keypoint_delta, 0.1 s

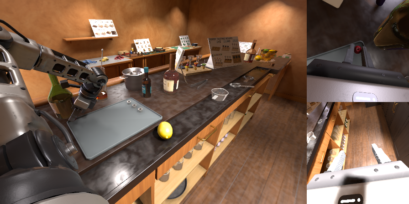R 519 136 65, 55 53 65, 76 0 -64, 76. L -337 341 468, -60 79 -12, -19 0 98, 21. Base. Head 48 30. Camera 383, 0 50 87, 100 0 0

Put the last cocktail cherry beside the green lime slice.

R500500500 L529485497503500511494500519 B500500500 E499500
